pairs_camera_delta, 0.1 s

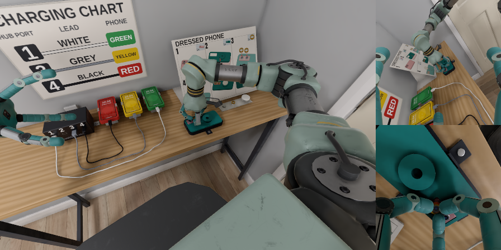R 27 -20 709, 0 65 76, -73 52 -45, 11, tips 0 -16 132, 10 5 132, -12 7 132. L -293 -32 377, 92 -13 37, 32 80 -51, 142, tips 0 82 147, 71 -41 147, -71 -41 147. Camera 544, 0 -66 -75

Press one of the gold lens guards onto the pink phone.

R: position x=+1 y=-3 z=-2 rotation rx=-0.2 ry=+0.0 rz=-0.1 grip=-11 thumb thumb_x=+0 thumb_y=+13 thumb_z=-9 index index_x=-18 index_y=-9 index_z=-15 middle middle_x=+17 middle_y=-10 middle_z=-14 | L: position x=+0 y=-1 z=+1
